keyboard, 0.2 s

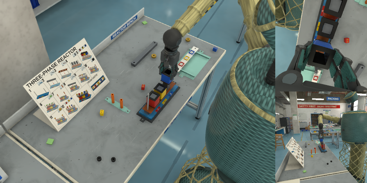R 163 1079 1022, 0 100 0, -81 0 58, 54. Base. Camera 1253, 0 77 64, 100 0 0

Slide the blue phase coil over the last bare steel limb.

> f4 x15
